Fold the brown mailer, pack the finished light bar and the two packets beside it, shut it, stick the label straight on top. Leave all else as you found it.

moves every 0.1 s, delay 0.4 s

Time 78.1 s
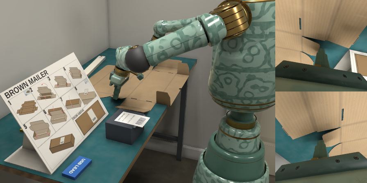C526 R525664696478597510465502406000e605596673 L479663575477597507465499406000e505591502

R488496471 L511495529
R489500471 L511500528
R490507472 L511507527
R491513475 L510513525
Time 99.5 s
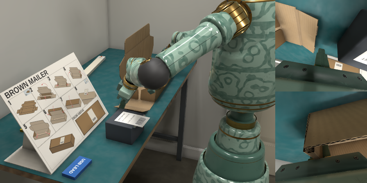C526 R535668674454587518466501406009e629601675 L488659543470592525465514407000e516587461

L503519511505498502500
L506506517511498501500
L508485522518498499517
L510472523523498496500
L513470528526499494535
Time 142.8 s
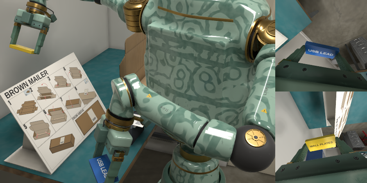C526 R406586512470587460591513460089e466550592 L483631408470595488537500407097e561593380

R515479450493527499500
R519487441495520500500e451513413
R521495438497512501500e467497420
R521501444e480493437
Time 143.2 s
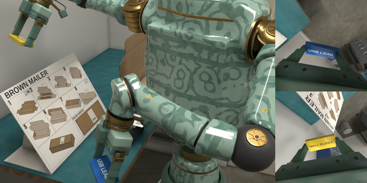C526 R411573494453583469562506422089e450552580 L483631407470595488537500407097e562592379

R518505457e490492454
R513506470e495492471
R508503482
R505502491
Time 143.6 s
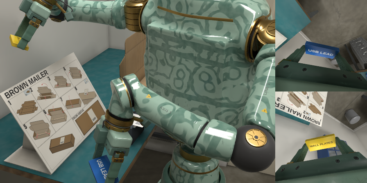C526 R419569470446581477540501408089e431558547 L483631407470595488537500407097e562592379

hold
hold
R500500500
hold
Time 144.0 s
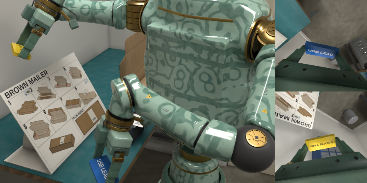C526 R424571458446581477540500409089e428555533 L483631407470595488537500407097e562593379

B500500499
B497498494
B491496486
L501499502499499500500 B485494477
B480492468
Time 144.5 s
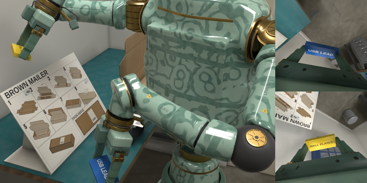C526 R424571458447581476540500409089e428555532 L483631407470595488537500407097e562593379

B475489459
B470488450
B465486442
B461485436
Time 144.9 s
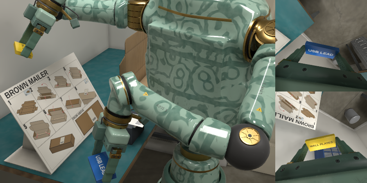C526 R424571466446581479537500407089e431555540 L481631413470595489534500406097e559593383

B457483430
B454482425
B451482421
B449481418
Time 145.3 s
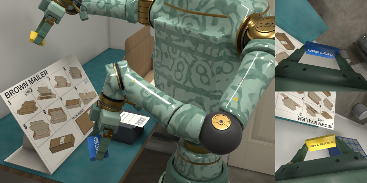C526 R426571497443581486524500403089e443555569 L475631437469595493521500402097e548592396

B448480415
B447480414
B447481414
B447481415
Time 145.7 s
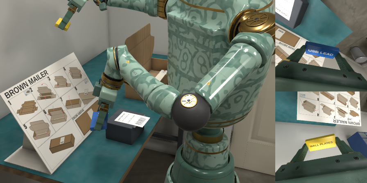C526 R438571544442581498503500400089e470555611 L474631475468595500500500400097e536592419

B449481417
B451481420
B453482424
B456483429
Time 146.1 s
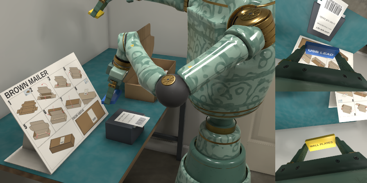C526 R464571594443581513478500402089e512555650 L482631518469595507476500403097e528592448

L501499499501500500500 B460485435
B465486442
L499500499 B469487449
B474489457
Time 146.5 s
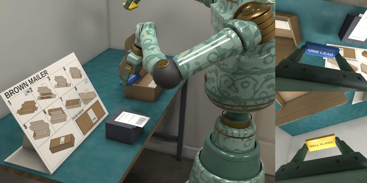C526 R499571633447581525456500410089e558555677 L499631555471595514454500411097e528592477

B479491466
B485494475
B490496484
hold
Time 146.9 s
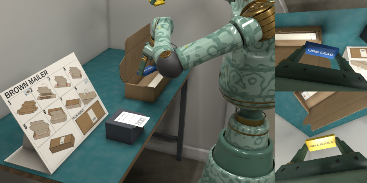C526 R530571656453581534441500419089e596555690 L517631579474595520439500421097e532593497

hold
hold
hold
hold
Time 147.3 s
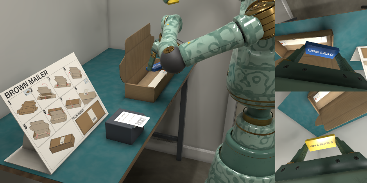C526 R546571665455581538435500424089e614555693 L526631589476595522433500426097e535593506

hold
hold
R496515495498497497500
R491532491496493494500
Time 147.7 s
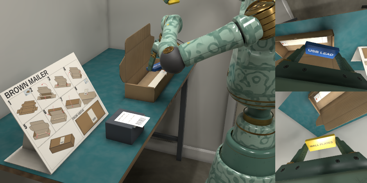C526 R546571665456581538435500424089e615555693 L526631590476595522433500426097e535593506

R486549487495489491500
R484559484494488490500e488543491 L499500501500498501500
R482565484494489490500e488548488 L496502504502488503500
R482567486495490492500e491548486 L492504508504477506500
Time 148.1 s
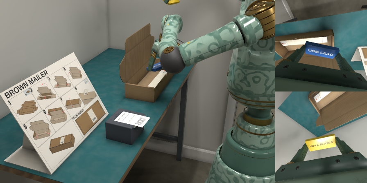C526 R546573664456582536436500423089e614556693 L526631590476595522433500426097e535593506

R482567488495492493500e494546484 L486508515504475508500
R482567490496493494500e495544481 L481512524503479507500
R481566490496493495500 L477517533502487504500
R482565490497493495500 L475522537502494502500
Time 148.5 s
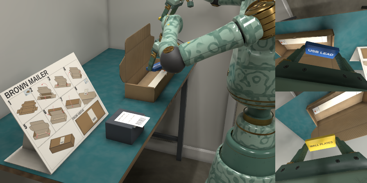C526 R539596658464590523449502414089e609572689 L526631590473594521438500421097e535593507

R484559491497494496500 L478526532
R487552494498495497500 L483529523
R490545497 L488533512
R492542500500499500500 L492536505
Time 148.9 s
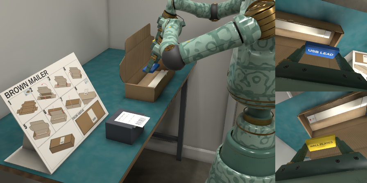C526 R531624654472595514459501409089e607590682 L518636600460591514464499407097e538595519

R493540502 L494536502
R493537502 L495533502
R495530502 L497527501
R497523501 L499521500
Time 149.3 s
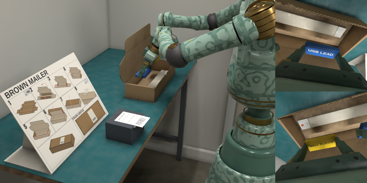C526 R526647651476597509465500406089e605600674 L510649610459590514466500406097e542597530

R499518501 L500516499
R500515500 L501514500
R500509500 L501508500
R500503500500500500513 L500503500500500500512
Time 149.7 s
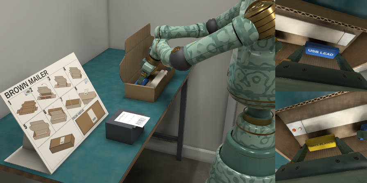C526 R523663652476597509465500406089e604606669 L508662611459590515466500406097e546601533

hold
R501498500
hold
hold
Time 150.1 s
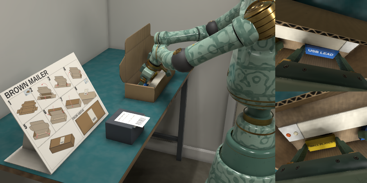C526 R522669652476597509465500406089e604608667 L508668611459590515465500406097e548603534

hold
hold
hold
L501499500
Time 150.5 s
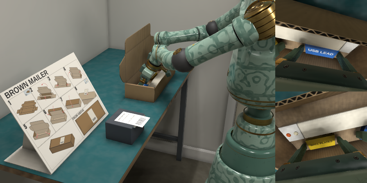C526 R523669652476597509465500406102e605608667 L507668611459590515466500406109e548603534

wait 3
Re502506496
Re505514488 Le498497500
Re506520482 L500499499
Re505520478
Re504520476
Re503518474
R501500500e502517473
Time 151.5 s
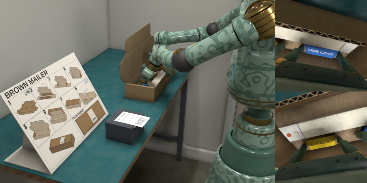C526 R523669652476597509465500406102e605610665 L508668611459590515466500406109e548602534

Re501512479
hold
hold
R500486500 L500483500
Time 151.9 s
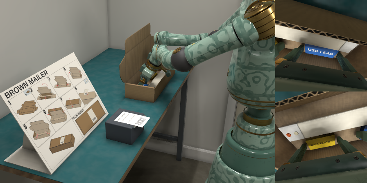C526 R523669652476597508465500406102e607619656 L507668611459590515466500406109e547602534

R500471500 L500465500
R501457500 L500450498500501501500
R503452501500500500490 L500447492500502501478e483484483
R511455510501496504500 L501456472502508504500e480490457
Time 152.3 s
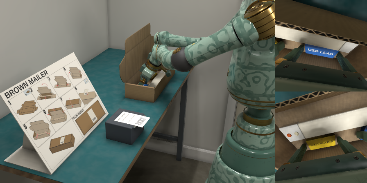C526 R523669652476597509465500406102e608622650 L508668611459590515466500406109e547602534

R521463520501492508483 L502469451504514507461e481498430
R532476531502488512500 L504480436505517508500e488501412
R539485538502486515483 L505485433505518508483e498497409
R543490541502484516500e572500528 L505488438505517508500e507492415
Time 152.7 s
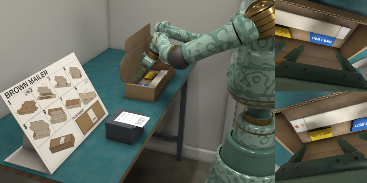C526 R523654653475596509465500406092e606620651 L508651610459590516464500407105e542598529

R542490540503484516488e571496520 L505490446504515507493
R538491535503486514500e562494512 L504493459503512505500
R532492530502489512495e551493506 L502495471502508503500
R524494523502492509500e536495502 L501497484501505502500
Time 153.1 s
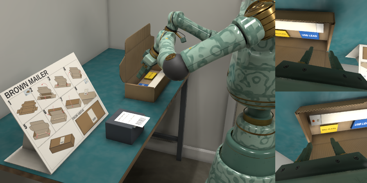C526 R534643664459591506480498402058e623621662 L509640587454583532444501417049e538597496

R516496517502494506500e523497500 L500498491
R510498509501496503500
R505499505500498502500 L500500499501500500497
L500500500501500500497
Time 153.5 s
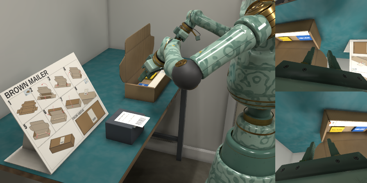C526 R550639679441581498501499400041e649619668 L511637569454577544431500428042e543592473

L500500500500500500500
hold
L501499500
hold
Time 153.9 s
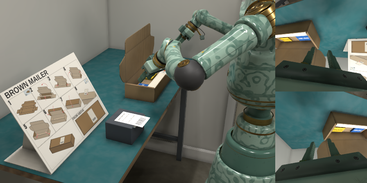C526 R554637683436577495508500400041e656618668 L511637567454577545429500429039e544591470

hold
hold
Le497493500
Le491481500
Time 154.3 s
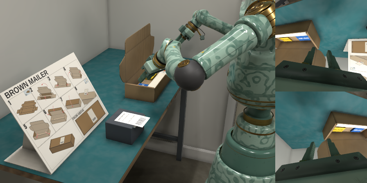C526 R554637684436576495508500400041e656619668 L511637567455577545429500429039e544591470

Le486472502
R501500500 Le485467503
Le486466505
Le488468507
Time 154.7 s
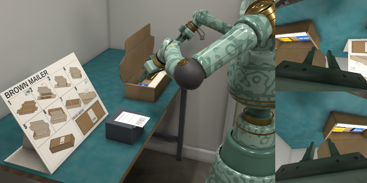C526 R554637684436576495508500400041e656618668 L511637567454577546429500429039e543590470

Le489469509
Le489468511
Le490467514
Le491466516
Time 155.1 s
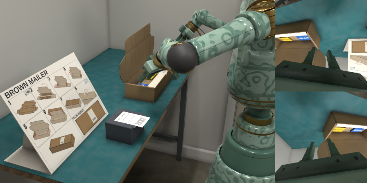C526 R555637684436576495508500400041e656618668 L511637567454576546429500430039e538578471

L500499500e493468517
Le495477513
hold
L500500499
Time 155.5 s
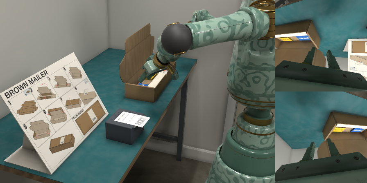C526 R555637684436576495508500400041e656619668 L511637567454576546429500430039e533565475

hold
hold
R487497510500501504500 L484497500503499503500e503511491
R472494522499503508500 L465494501506497506500
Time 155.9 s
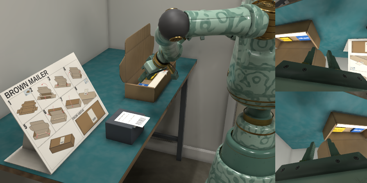C526 R555638684436576495508500400041e656619668 L511637567455577546429500430039e531556480

R458491532499504512500 L447491500509495509500
R452490536499505514500e458505498 L440489501511495510500
R453491532499504512500e456502498 L443490504509496508500
R458493524500503508500e459498499 L452492508506497506500
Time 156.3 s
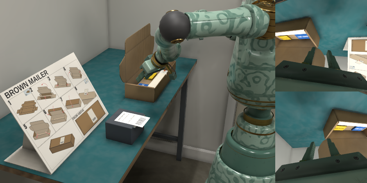C526 R551637686433574496507500400041e655619668 L507636567452574547430500429039e531557479

R464495513500502505500e465496499 L464494514
R470498504500501502504 L476497517502499502506
R484499494 L493498515501500501500
R498498487500500500515 L508499510500501500514
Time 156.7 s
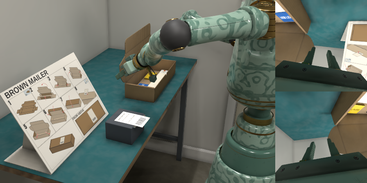C526 R532633700422562498501499400041e639620668 L484632568441562552434501425039e532563477

R511498481500495501500 L521498506500506500500
R515498475500488501510 L530497509501513500511
R512497473499479501500 L529495514502521500500
R506498478499473500500e497489512 L520495515501527500500
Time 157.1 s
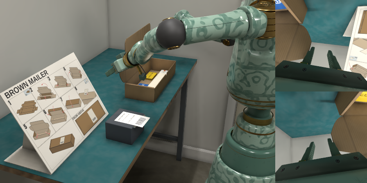C526 R523633702420561500500499400054e627618668 L475632573439560552436501424054e530564484

R500496479499470500500e485486513 L514495517501530499500
R497497477499469500500e476484512 L512496518501531499500
R495498478499469500500e469481510 L511497519501531499500
R494498478498469500496 L510498520501531499496
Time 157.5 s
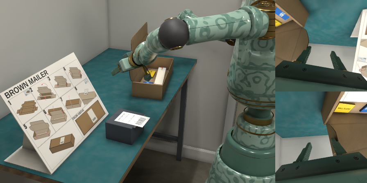C526 R528632693422560483521499402066e633618669 L485631576452559564421501439065e531563481

R492499477499470500500 L510499523501530499500e495504535
R491500475499470500490 L510500525501530499493e497518534
R489500473499471500500 L511501528501529499500e498527540
R487500468499473500487 L512501533501526499489e501531548
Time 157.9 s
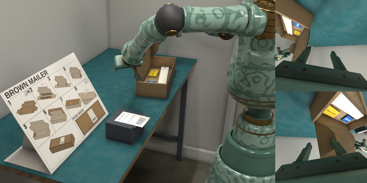C526 R527631684437559450561498421066e624612674 L490629584485559579402502479064e529554489

R487500471500481500500 L512502534500518499500e504527543
R488500471500489500493 L513503536501509499472e505522535
R490502472 L511503534502503499500
R499503489503499498500 L496503510500498501485
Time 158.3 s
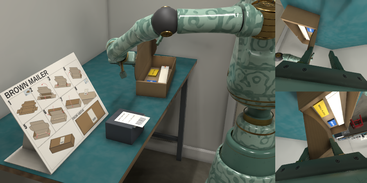C526 R523631674463557427588497453049e605601674 L493629592520558579403503522043e527559503

R502500497503500499497 L494500500
hold
R503501500502500503500 L502500499502499503500
R506502499503501507500 L506500497504500507500
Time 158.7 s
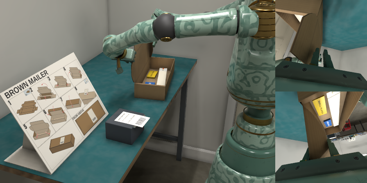C526 R519631665473556421594497466039e595596669 L496630603532558575407503537000e529568519

R511503496506501514500 L511501495506500514500
R515505493509501520500 L516503493508500521500
R519509492511500526500 L520506492510500527500
R519513491512500530500 L522513491512501530500
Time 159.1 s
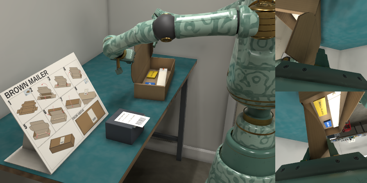C526 R520631665472556422594500466038e597598669 L495630603529557577406500535000e529568518

R516517491512500531500e542543468 L519519491513501531500
R513519491511501529500e533537462 L515523492513501530500
R508517493509501522500e523527467 L510518495512502525500
R506512495507501515500e514516476 L508512497510502519500
